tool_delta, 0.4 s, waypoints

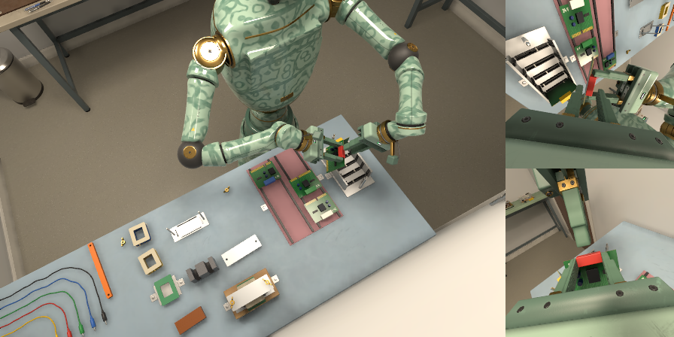R 219 995 507, 89 45 -9, -9 -1 -100, 43. L 256 968 505, -61 79 5, -79 -61 8, 26. Base. Camera 1175, -6 91 42, 100 7 0

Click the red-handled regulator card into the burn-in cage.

R500500500500500500490 L499503529500501497500 B500500500
